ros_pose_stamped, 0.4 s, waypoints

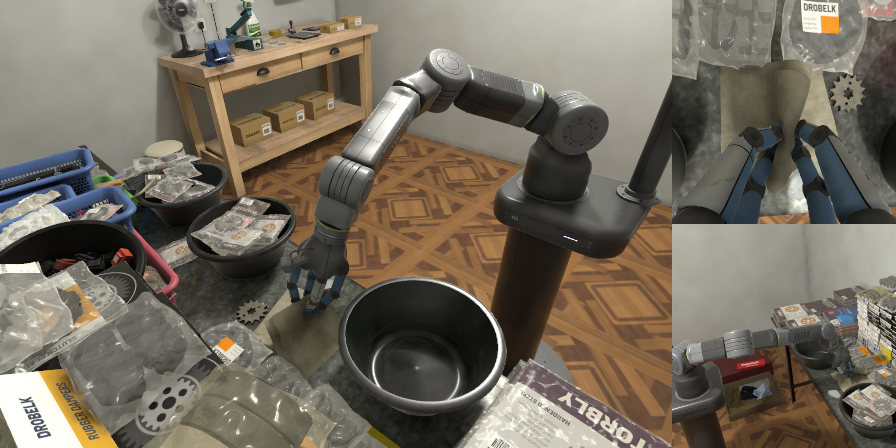R 694 -171 50, 38 -10 -92, -61 -78 -17, 1, tips 0 -7 148, 11 3 148, 2 10 148, -9 -1 147. Camera 987 262 593, -54 -62 -57, -71 70 -7
pose: {position: {x: 0.6938, y: -0.1712, z: 0.0496}, orientation: {x: -0.920, y: 0.335, z: -0.203, w: 0.017}}
gripper: {position: 0.0007}
thumb: {thumb_x: 0.0000, thumb_y: -0.0067, thumb_z: 0.1482}
index: {index_x: 0.0114, index_y: 0.0031, index_z: 0.1485}
middle: {middle_x: 0.0020, middle_y: 0.0100, middle_z: 0.1479}
ring: {ring_x: -0.0091, ring_y: -0.0011, ring_z: 0.1468}

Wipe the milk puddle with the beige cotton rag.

pose: {position: {x: 0.6259, y: -0.2064, z: 0.0513}, orientation: {x: -0.917, y: 0.347, z: -0.197, w: 0.008}}
gripper: {position: 0.0000}
thumb: {thumb_x: 0.0000, thumb_y: 0.0280, thumb_z: 0.1205}
index: {index_x: -0.0347, index_y: 0.0003, index_z: 0.1068}
middle: {middle_x: -0.0003, middle_y: -0.0336, middle_z: 0.1074}
ring: {ring_x: 0.0319, ring_y: 0.0000, ring_z: 0.1098}
